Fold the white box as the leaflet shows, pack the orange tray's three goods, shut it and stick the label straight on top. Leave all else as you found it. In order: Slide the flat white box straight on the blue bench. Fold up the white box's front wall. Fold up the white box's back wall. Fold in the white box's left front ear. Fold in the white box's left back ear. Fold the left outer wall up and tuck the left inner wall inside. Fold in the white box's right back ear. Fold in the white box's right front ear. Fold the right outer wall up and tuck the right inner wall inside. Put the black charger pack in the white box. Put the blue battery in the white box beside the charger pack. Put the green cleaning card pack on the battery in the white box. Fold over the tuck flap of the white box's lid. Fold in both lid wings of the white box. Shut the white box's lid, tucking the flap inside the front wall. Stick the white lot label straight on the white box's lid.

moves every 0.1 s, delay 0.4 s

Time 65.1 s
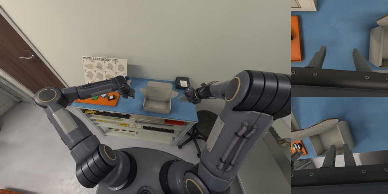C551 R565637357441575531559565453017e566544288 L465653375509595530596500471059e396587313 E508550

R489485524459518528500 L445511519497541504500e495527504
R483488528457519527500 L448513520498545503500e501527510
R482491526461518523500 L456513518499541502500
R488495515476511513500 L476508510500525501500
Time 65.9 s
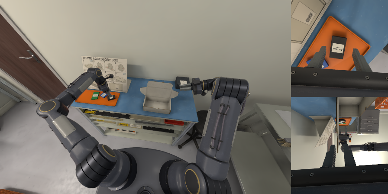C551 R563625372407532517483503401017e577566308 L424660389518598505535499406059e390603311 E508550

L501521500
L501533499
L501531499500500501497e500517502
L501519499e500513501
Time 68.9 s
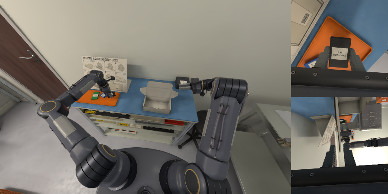C551 R562625373407532517482500402017e577566308 L431661387515599509546501411042e389602311 E508550

L577489473500462499500e553448518
L579491474500467499500e554469523
L574496479500478499500e549491527
L570498485500489499500e548501529
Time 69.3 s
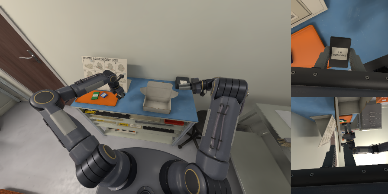C551 R562625373407532517482500402017e577567308 L454656379509598515583501444042e395587312 E508550

L569500491e549508529
L567501496e551512527
L559506498e548515523
L545511499500500500500e539515517
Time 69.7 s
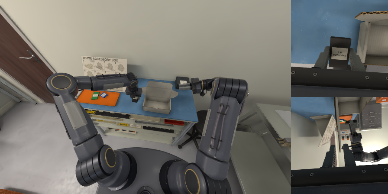C551 R562625373407532517482500402017e577566308 L486653369502598518598501481042e417571320 E508550

L524510500
L509504500
hold
hold
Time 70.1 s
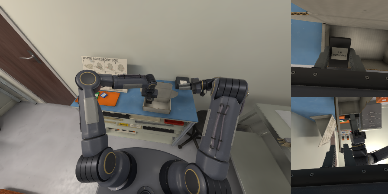C551 R562625373407531517482500402017e577566308 L512655367502598517598501482042e437575331 E508550

hold
hold
hold
L499499499
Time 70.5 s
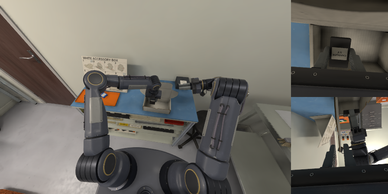C551 R562625373407532517482500402017e577566308 L516657368502598517598501482042e444578333 E508550

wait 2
L499513500
L499527501
L499535502
L499536502e504522510
L499527501
L499516500
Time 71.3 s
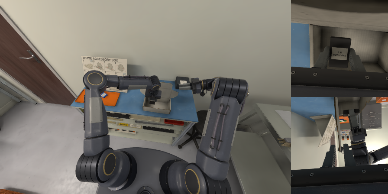C551 R562625373407531517482500402017e577566308 L516659368502598518598501482042e443578334 E508550

L500506499
L500502499
hold
hold
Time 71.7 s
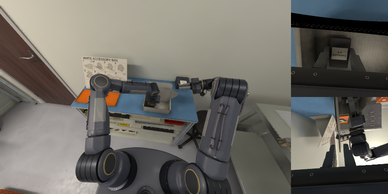C551 R562625373407532517482500402017e577566308 L516673369502598517598501482042e445586337 E508550

L500500499500500500532
hold
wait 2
L500500499
hold
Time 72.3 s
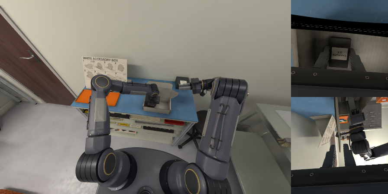C551 R562625373407531517482500402017e577566308 L516675369502598517598501482042e445587337 E508550

hold
L500500499
L500499499
L500496499
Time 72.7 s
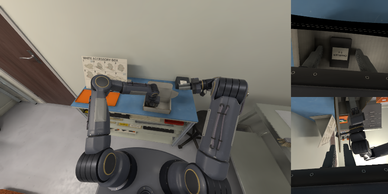C551 R562625373407532517482500402017e577566308 L516675369503598517598501482074e445587337 E508550

L500484498
L500465497
L492453496e488476488
L478451496e476475484
L460464497e464479481
L444481498e454484478
L434495501e450490476
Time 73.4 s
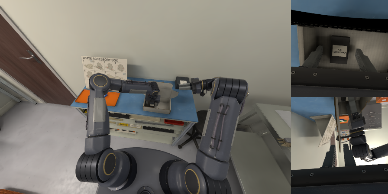C551 R562625373407531517482500402017e577566308 L516665368503598518598501482074e443580334 E508550

L434499506e454494475
L433500510500501500500e458496475
L436500511500502500500e463499476
L438501513500503500500e468502478
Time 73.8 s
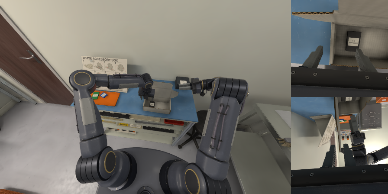C551 R562625373407531517482500402017e577566308 L501653368502598518598501482074e430573328 E508550

L437502514500505501500e470506479
L438502516500506501500e473509482
L438503516500508500500e475512484
L438505518500509500500e477515487
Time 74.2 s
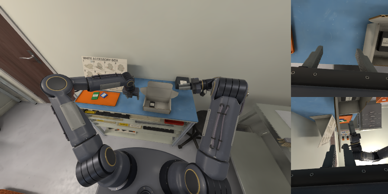C551 R562625373407532517482500402017e577566308 L474653372503598518598500481074e412571317 E508550

L438505520500510500500e480519492
L440506521500512501500e484522497
L440506524501513501500e487526502
L441507526501514501500e491529508
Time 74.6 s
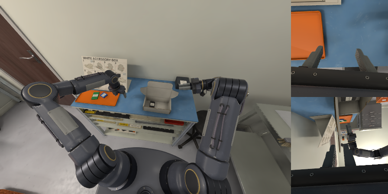C551 R562625373407532517482500402017e577566308 L448654379505598517596500472074e400574309 E508550

L442507529500515500500e498532516
L455506523500513500500e502527516
L479503511
hold
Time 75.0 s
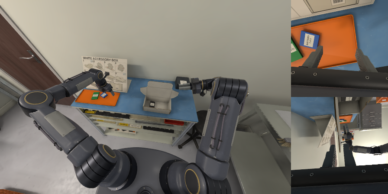C551 R562625373407532517482500402017e577566308 L422657388507598516590500457074e393583306 E508550

hold
hold
hold
hold
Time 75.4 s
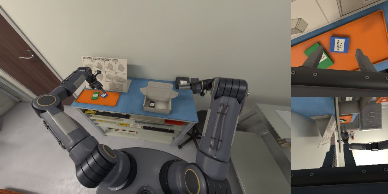C551 R563625373407532517482500402017e577566308 L404660397510598514582499443074e392593311 E508550

L503498499
hold
hold
hold
L500518500500500500497
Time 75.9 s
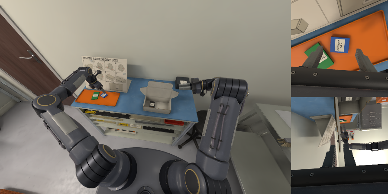C551 R562625373407532517482500402017e577566308 L404660397510598515582500443074e392593311 E508550

L500535500
L500536500500499500500
L501522499
L500511498500500501497
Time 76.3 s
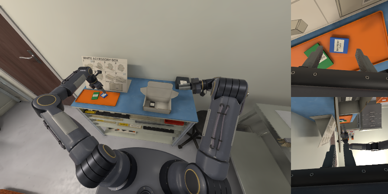C551 R562625373407532517482500402017e577566308 L405660398510598515582500443074e392594311 E508550

L500506499
L501503500501500500497
hold
L500499498500500500497
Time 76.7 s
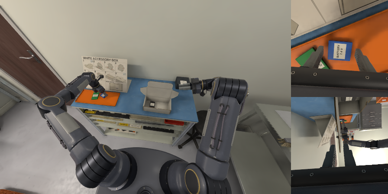C551 R562625373407532517482500402017e577566308 L405672398510598515583500444071e392598312 E508550

hold
L501498499500500500497
hold
L501499499500500500497
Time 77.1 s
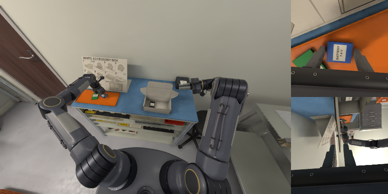C551 R562625373407532517482500402017e577566308 L405675398509598515582501443062e392599313 E508550

hold
L500499499500500500497
hold
L500498499
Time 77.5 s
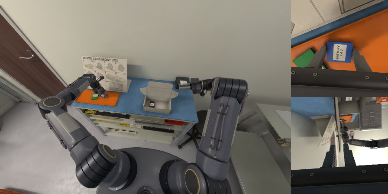C551 R562625373407532517482500402017e577566308 L405674398509598515582501443059e392599313 E508550

L500496499500500500497
L501486499
L502472498e501490498
L509467496500498500500
L519472491500496500500
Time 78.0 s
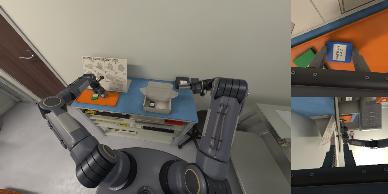C551 R562625373407532517482500402017e577566308 L405674398509598515582501443055e392599313 E508550

L534480486500493500500
L547484481500491500500e504476493
L559485477500489500500e508475496
L568487474500487500500e514474500
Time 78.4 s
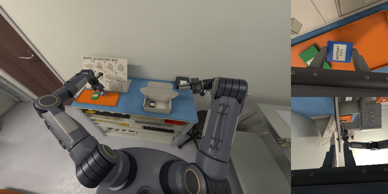C551 R562625373407532517482500402017e577566308 L407664397509598515584500445055e392595311 E508550

L575489472500487500500e520474505
L579490471500487500500e526476511
L580492471500487499500e530481517
L580494472500489499500e535487522
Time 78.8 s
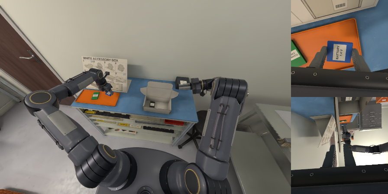C551 R562625373407532517482500402017e577566308 L428658389507598516590501457055e394584308 E508550

L580496473500491499500e539492526
L573497477500494500500e540498526
L570498481e543502527
L571499485500499499500e547506528
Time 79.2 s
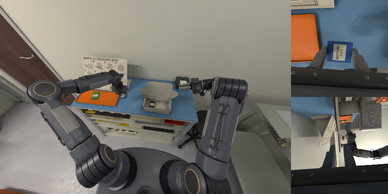C551 R562625373407532517482500402017e577567308 L460654377504598518597501475055e404574312 E508550

L573499488e553509528
L573501490e557511524
L570501493e559513520
L563501495500500500500e555514515
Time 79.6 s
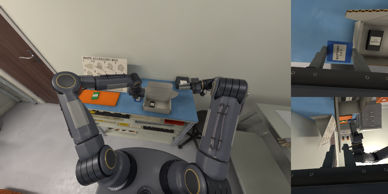C551 R562625373407532517482500402017e577566308 L491653368502598518598501481055e421571322 E508550

L551504497e546514510
L537510499e536514507
L524510500e524512505
L510505500
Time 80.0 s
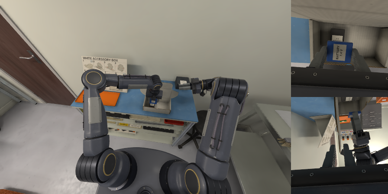C551 R562625373407532517482500402017e577566308 L521654364502598518598501482055e444575332 E508550

hold
hold
hold
hold
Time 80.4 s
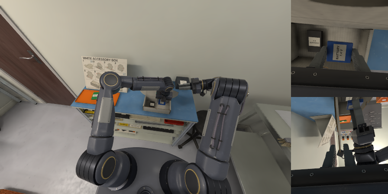C551 R562625373407531517482500402017e576566308 L535658364502598517598501482055e460581335 E508550

L498499499
hold
L498500499
hold
hold
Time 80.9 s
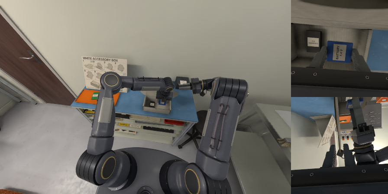C551 R562625373407531517482500402017e577566308 L535658364502598518598501482055e460581335 E508550

L499499499
L499505500
L500517500
L501529501
L501536502
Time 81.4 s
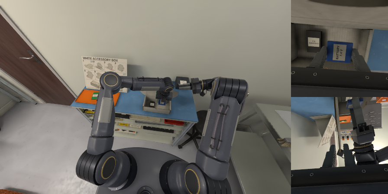C551 R562625373407531517482500402017e577566308 L535658364502598518598501482055e460581335 E508550

L500534501e504521507
L499523500
L499511500
L499504500
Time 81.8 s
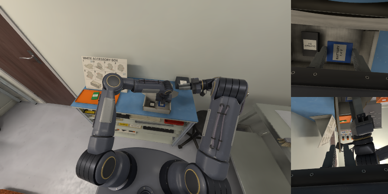C551 R562625373407531517482500402017e577566308 L535667365502598517598501482055e461584336 E508550

hold
hold
hold
L499503500500500500518
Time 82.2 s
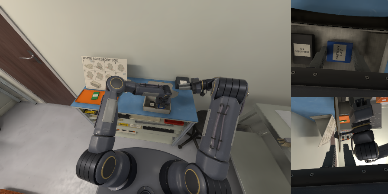C551 R562625373407531517482500402017e577566309 L535674365502598518598501482055e462589339 E508550

hold
hold
L499501499
hold
hold
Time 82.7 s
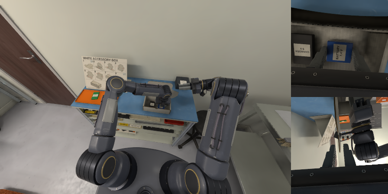C551 R562625373407531517482500402017e577567309 L535675365502598518598501482064e462590339 E508550

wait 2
L500500498
L500497498
L500486498
L499466497
L492454497
L477455498e475477492
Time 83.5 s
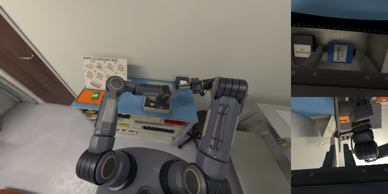C551 R562625373407531517482500402017e577566308 L535675365503598518598501482073e462590338 E508550

L458465501e459479491
L440479504e447482488
L433490505e443486485
L430496504e443489482
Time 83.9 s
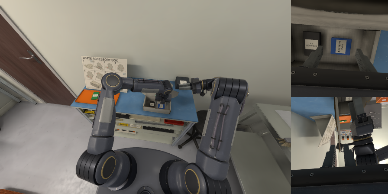C551 R562625373407531517482500402017e576566308 L533661365502598518598501482073e460583336 E508550

L431498504e447491479
L433499505e452493476
L435499507e457495475
L435500509e461497475
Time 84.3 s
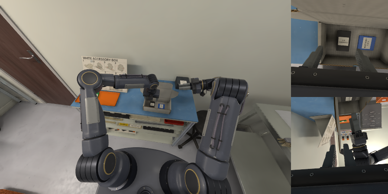C551 R562625373407531517482500402017e577566308 L505654367503598518598501482073e434574329 E508550

L437500511500499500500e465499476
L437501511500498500500e469500476
L438501511500498500500e473502478
L438501512500497500500e476503480
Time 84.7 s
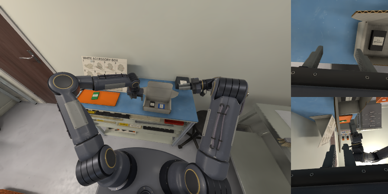C551 R562625373407531517482500402017e577566308 L481653370503598518598501482073e419571321 E508550

L438502512500497500500e479505483
L441502512500497501500e482508486
L440503513500496501500e484510489
L441503514500495500500e486512492
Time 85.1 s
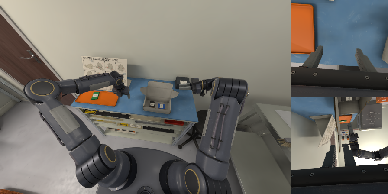C551 R562625373407532517482500402017e577566308 L455654375503598518599500484073e405571311 E508550

L442504515501495500500e487513495
L442505516501495500500e489516499
L443504517500494501500e491519503
L444505517500494501500
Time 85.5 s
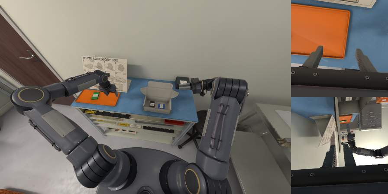C551 R562625373407532517482500402017e577567308 L430655381502598517599500489073e396573304 E508550

L445505519500494501500
L444506520500493501500
L455504517501494500500
L478501508501497500500
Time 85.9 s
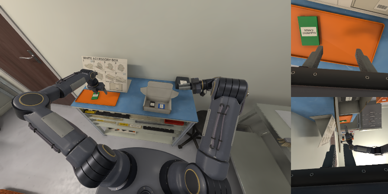C551 R562625373407532517482500402017e577566308 L406657388500598517600500497073e391580303 E508550

hold
hold
hold
hold
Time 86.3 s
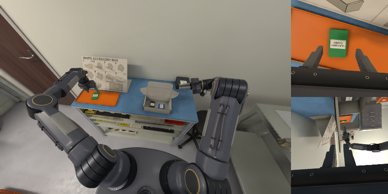C551 R562625373407532517482500402017e577566308 L385660396499598518600500506073e391589307 E508550

hold
L503499499
hold
hold
hold
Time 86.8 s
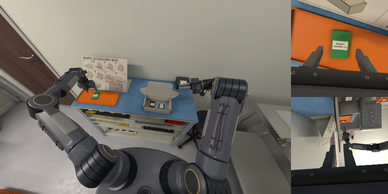C551 R562625373407532517482500402017e577566308 L385660396499598518600500506073e391589308 E508550

L501518500500500500497e498513503
L501535500e496522504
L501535499
L500520499
